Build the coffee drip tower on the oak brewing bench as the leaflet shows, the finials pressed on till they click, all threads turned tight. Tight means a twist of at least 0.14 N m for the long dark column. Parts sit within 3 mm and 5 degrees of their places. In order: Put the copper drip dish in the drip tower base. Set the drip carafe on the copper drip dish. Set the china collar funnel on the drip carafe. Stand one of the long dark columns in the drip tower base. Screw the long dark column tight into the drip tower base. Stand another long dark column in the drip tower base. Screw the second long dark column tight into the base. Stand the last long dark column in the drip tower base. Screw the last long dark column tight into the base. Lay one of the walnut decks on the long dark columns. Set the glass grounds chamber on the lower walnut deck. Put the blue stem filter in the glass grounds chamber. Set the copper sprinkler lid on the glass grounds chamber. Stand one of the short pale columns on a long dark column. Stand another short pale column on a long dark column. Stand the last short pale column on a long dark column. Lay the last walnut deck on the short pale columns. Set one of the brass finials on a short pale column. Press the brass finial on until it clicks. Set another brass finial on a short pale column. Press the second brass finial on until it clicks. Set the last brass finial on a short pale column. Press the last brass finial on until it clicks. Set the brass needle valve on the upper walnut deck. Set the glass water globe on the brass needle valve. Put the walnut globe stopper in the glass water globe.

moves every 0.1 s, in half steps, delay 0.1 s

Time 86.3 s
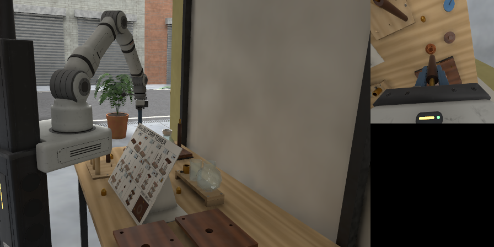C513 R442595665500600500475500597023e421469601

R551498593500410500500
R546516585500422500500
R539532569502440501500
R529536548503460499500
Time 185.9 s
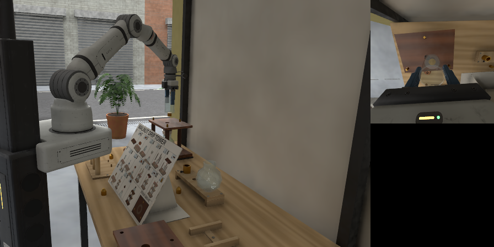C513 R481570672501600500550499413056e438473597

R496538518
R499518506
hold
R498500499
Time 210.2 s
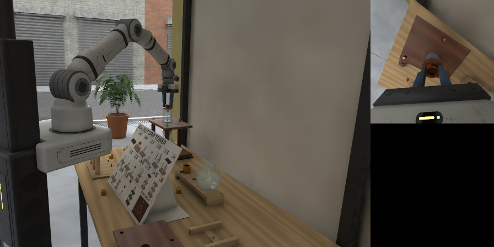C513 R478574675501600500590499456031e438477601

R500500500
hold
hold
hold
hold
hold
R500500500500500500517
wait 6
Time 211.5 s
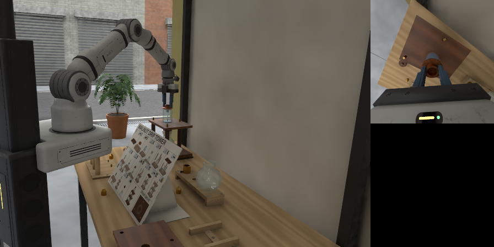C513 R478574676501600500590499456039e438477601

hold
hold
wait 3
R499480497
R498458496
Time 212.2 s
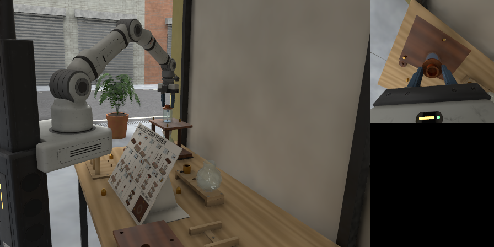C513 R478574676501600500590499456048e438477601

R481432488
R463420477
R434436462500498500500
R415468447500498500497
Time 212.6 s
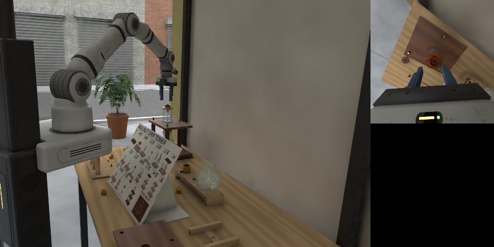C513 R475562673501600500590499456048e434470596

R406506444
R406528444499498502500
R407540442
R405542441499498502500
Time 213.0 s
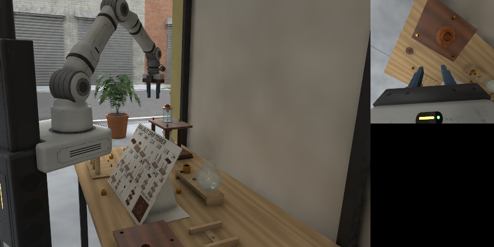C513 R454562661501600501590500457045e422455586

R405540441500498500500
R407540442500498500500
R407540442
R407540442499498502500
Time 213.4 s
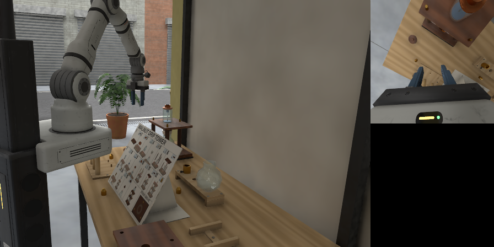C513 R437570651501600501591499458045e416451583

R406540444499496502500
R406540444
R407542442
R407540442500498500500
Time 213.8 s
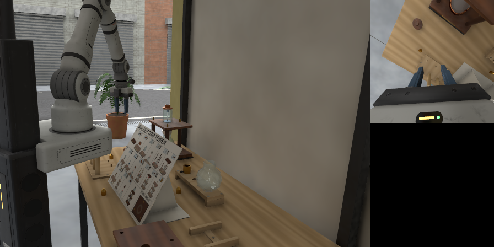C513 R415580637501600500591500460045e405448580

R407540442
R407540445
R417544448499498502500
R430544457
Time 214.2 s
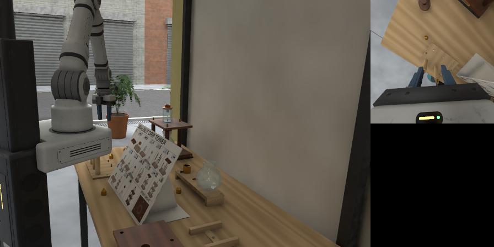C513 R399587627501600501592499460045e398448581

R451540469
R468530480
R485516490
hold
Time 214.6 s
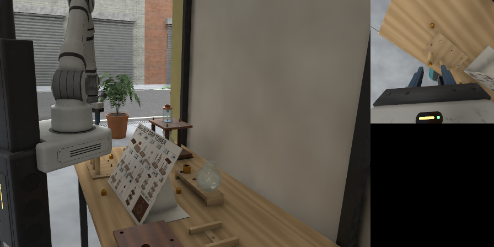C513 R387595620501600500592500461045e391451585

hold
hold
hold
hold
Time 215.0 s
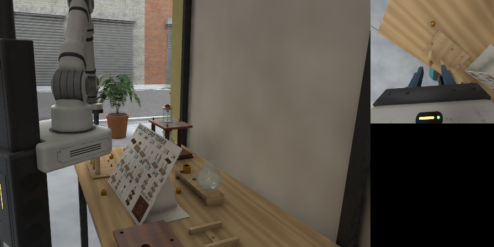C513 R387596620500600500592500461045e391451585

hold
R497514501
R496530502
R495554504
R498568503
R497578501
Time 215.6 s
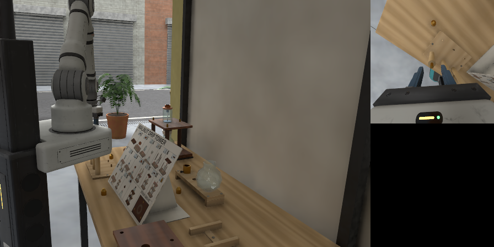C513 R386604620500600500592500461045e389458594

R500576500
R500562500
R500542500
R500520500
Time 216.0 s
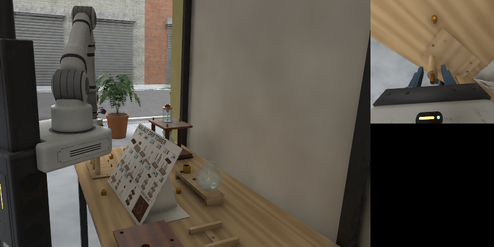C513 R386617621500600500592500461045e388467602

hold
hold
R500500500500500500470
hold
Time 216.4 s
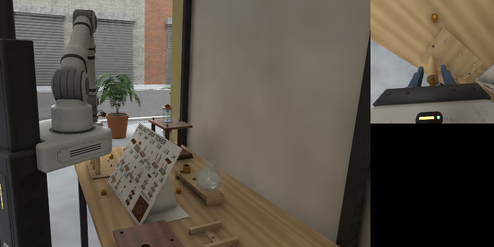C513 R386619621500600500592500461045e388469604

hold
hold
hold
hold
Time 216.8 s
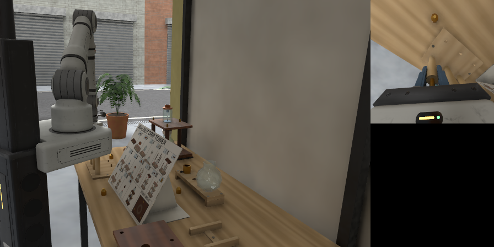C513 R386620621500600500592500461023e388469604

hold
hold
R500480500
R503458502
R520432510
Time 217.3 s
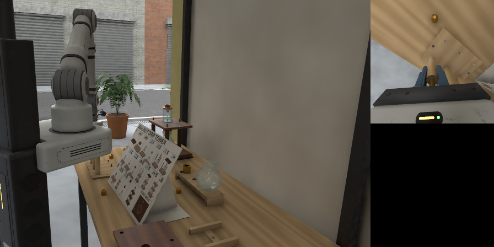C513 R386616621500600500592500461023e389466602

R538418522
R559418537
R573426545500500500500
R582432551
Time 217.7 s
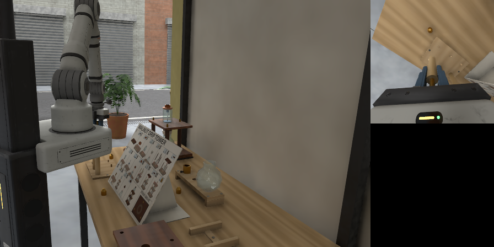C513 R395601626500600500592500461023e395457593

R584434550
R584434550
R582432551
R582432551
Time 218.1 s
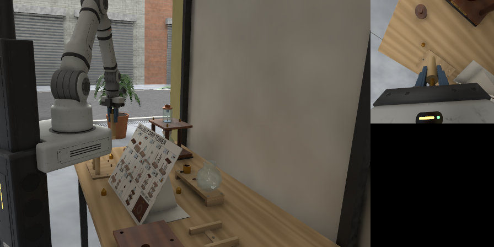C513 R412588636500600500592500461023e405452586

R582432551
R583434552
R583434552
R583432549
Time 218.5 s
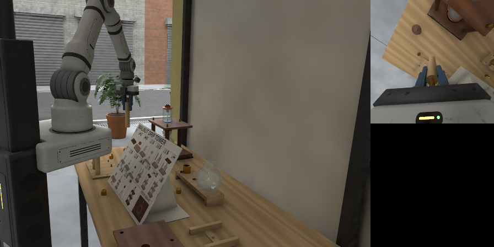C513 R431572648500600500592500461023e413450582

R583432549
R582432551
R583434552
R583434552
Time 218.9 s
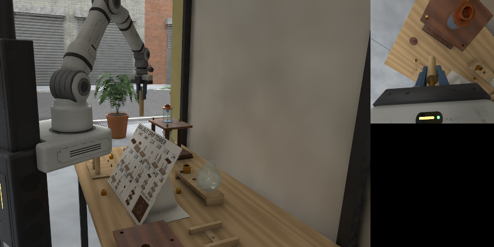C513 R448558658500600500592500461023e420452583

R584434550
R583436552
R587444554
R592464557
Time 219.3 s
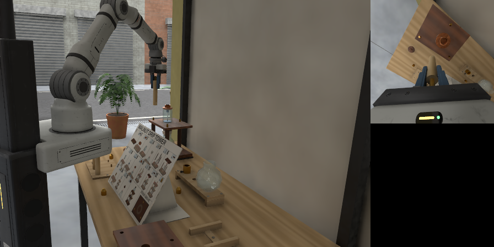C513 R466545669500600500592500461023e428459588

R598484558
R601500561
R599510561
R585530553
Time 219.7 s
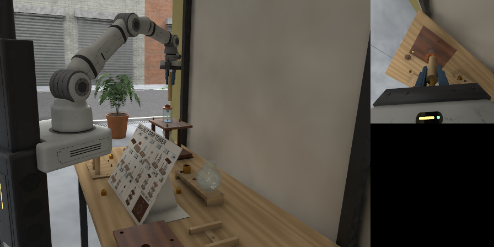C513 R484543679500600500592500461023e437472597

R569548545
R549564531
R529578518
R514578508
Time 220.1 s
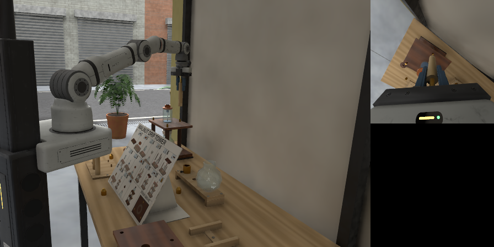C513 R497553687500600500592500461023e447499607

R502562504
R500538500
R500514500
hold
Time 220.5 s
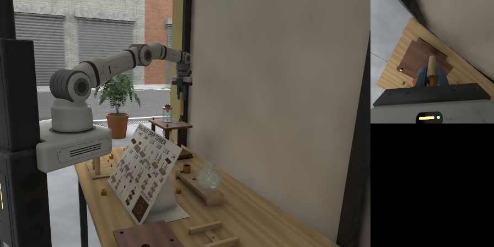C513 R498565688500600500592500461023e449504609

hold
R498500499
hold
hold
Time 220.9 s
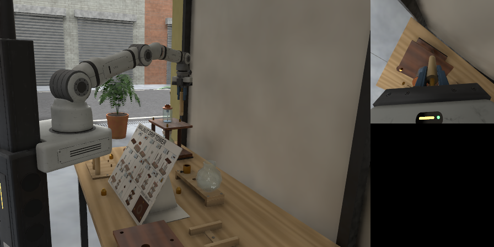C513 R498565688500600500592500461023e449504609

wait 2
R499502497
R498506496
R497508493
R497508493
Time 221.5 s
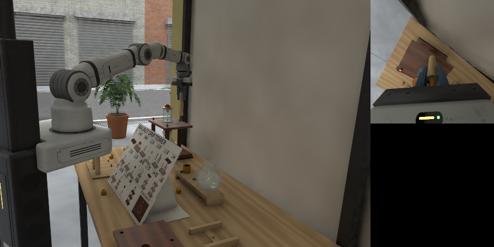C513 R497565687500600500592500461023e448502608

R497508493
R496508495
R496508495
R496508495
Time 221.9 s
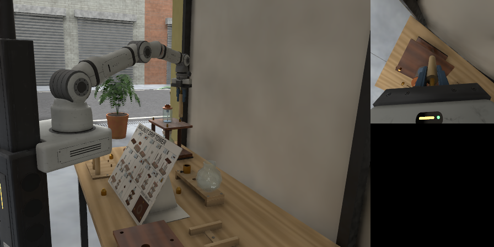C513 R497567686500600500592500461023e448500607

R497508493
R497508493
R498508496
R499510497
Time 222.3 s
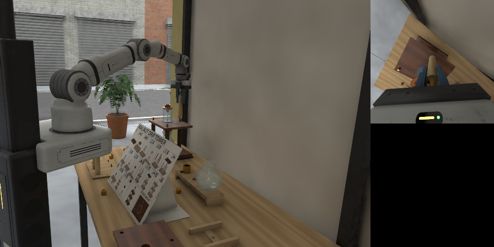C513 R496570685500600500592500461023e447497607

R498510499
R500510500
R500508500
R500510500
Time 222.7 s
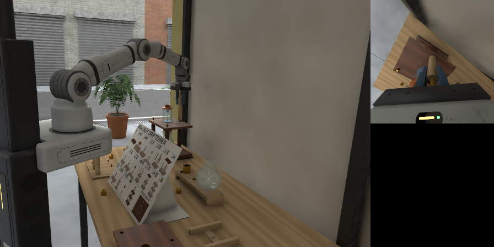C513 R496572685500600500592500461023e448498607

R500510500
R500510500
R500508500
R498508499
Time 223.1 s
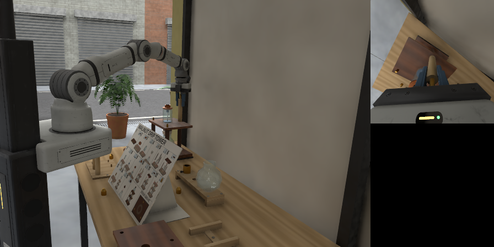C513 R496574685500600500592500461023e448499607

R498508499
R500500500
hold
hold
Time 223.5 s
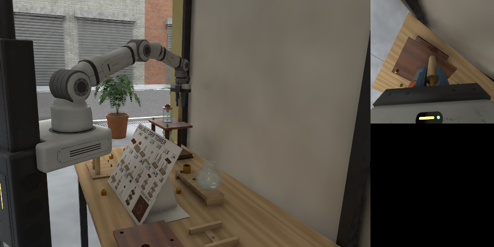C513 R496574685501600500592500461023e448499607

hold
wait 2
R498500499500500500517
hold
hold
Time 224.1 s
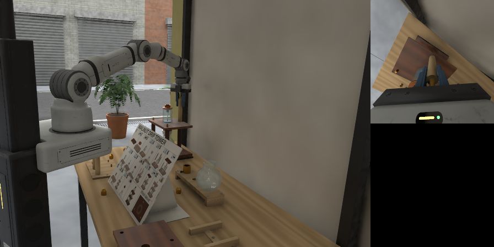C513 R496574685500600500592500461024e448499607

hold
hold
hold
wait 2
R501482498
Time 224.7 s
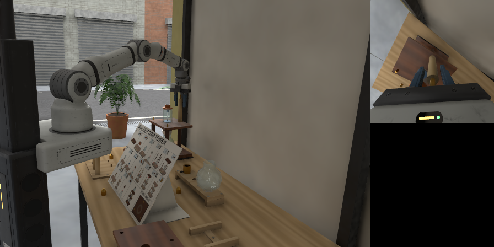C513 R496574685500600500592500461040e448499607

R501464498
R500436500
R500418500
R500412500
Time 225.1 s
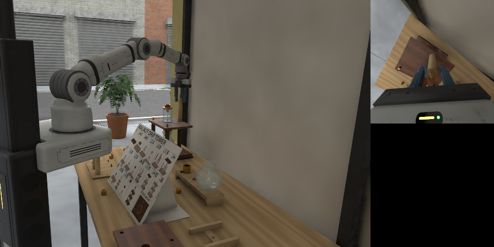C513 R496563685500600500592500461040e447495606

R500420500
R500438500
R500460500
R500480500
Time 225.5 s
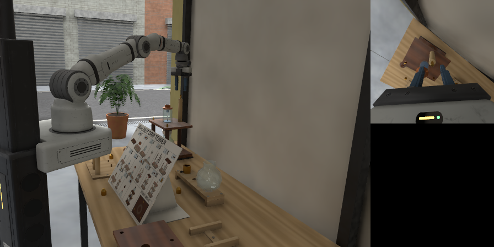C513 R496550685501600500592500461040e447494606

hold
hold
hold
R500500500500500500506
hold
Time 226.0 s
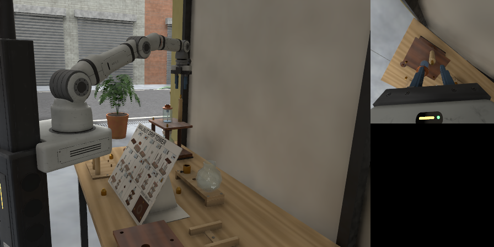C513 R496549685500600500592500461040e447495606

hold
hold
hold
hold
B496500500
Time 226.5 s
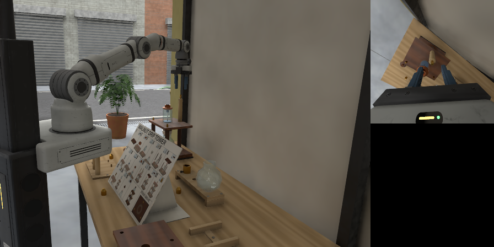C513 R496549685500600500592500461046e447495606

B488500500
B480500500
B479500500
hold
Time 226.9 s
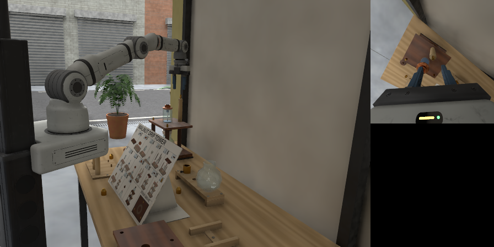C513 R493549681500600500592500461046e444496603

hold
hold
hold
hold
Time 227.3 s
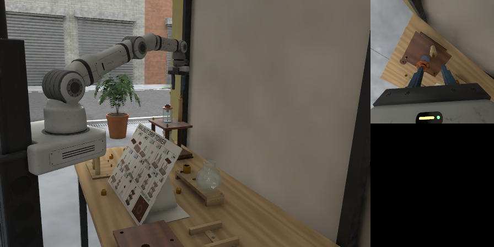C513 R492549680500600500592500461046e443495600

hold
hold
hold
hold
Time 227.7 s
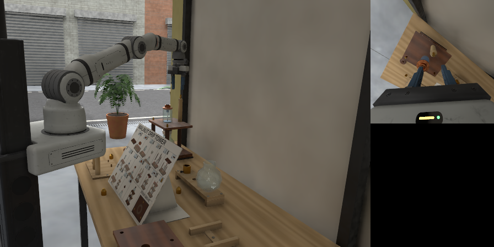C513 R492549679500600500592500461046e443495600

R487506490
R472512478
R446518457
R431526445
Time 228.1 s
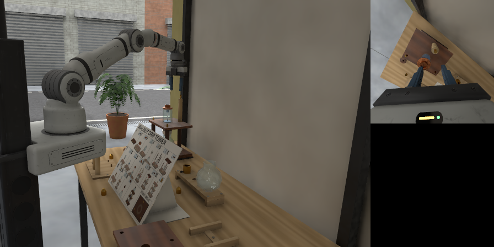C513 R486551675500600500592500461046e439483596

R420534436
R416536434
R415536433
R415536433
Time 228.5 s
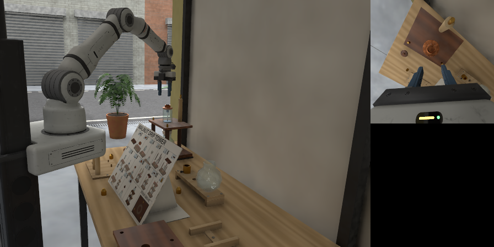C513 R472558664501600501592500461046e431468588

R415536433
R415536433
R415536433
R416536434
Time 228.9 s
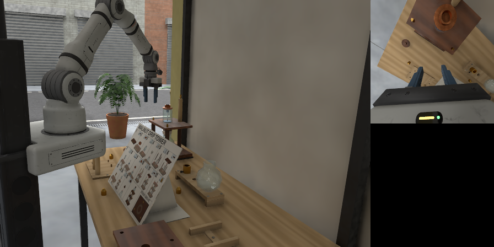C513 R454565650501600501592500461046e422457580

R416536434
R416536434
R416536434
R416536434
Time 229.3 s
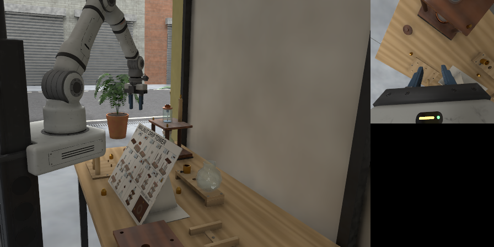C513 R437573637501600501592500461046e414450575

R415536433
R416536434
R416536434
R416536434
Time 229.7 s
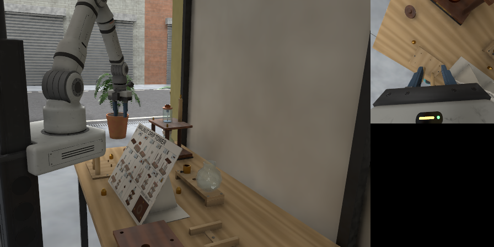C513 R420581624501600501592500461046e407447571

R416536434
R420536436
R428540441
R439542450
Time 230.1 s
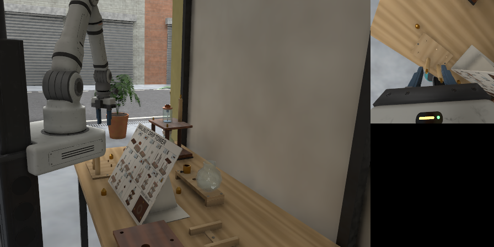C513 R403588610501600501592500461046e400445571

R457536466
R473528479
R487516490
hold
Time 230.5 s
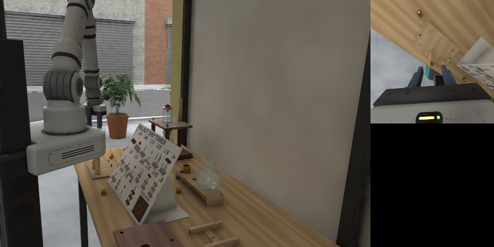C513 R395596604500600500592500461046e394448575

hold
hold
hold
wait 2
R499514502
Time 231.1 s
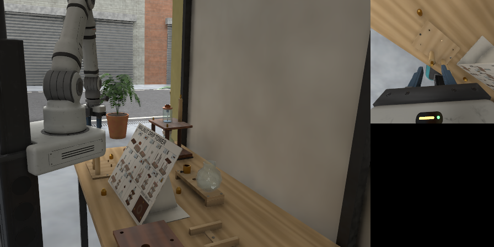C513 R395596604500600500592500461046e394448576

R497530501
R497554501
R498568499
R498578499
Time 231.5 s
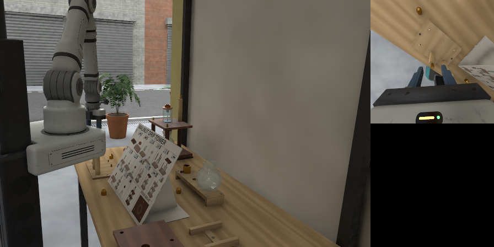C513 R394602604500600500592500461046e394453582

R500576500
R500562500
R500542500
R500520500
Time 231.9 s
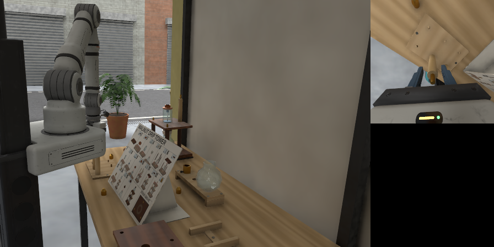C513 R394618604500600500592500461046e394467597

R500506500
hold
hold
R500500500500500500469
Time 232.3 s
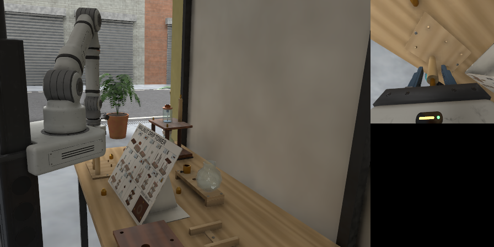C513 R394619604500600500592500461046e394468598

hold
hold
hold
hold
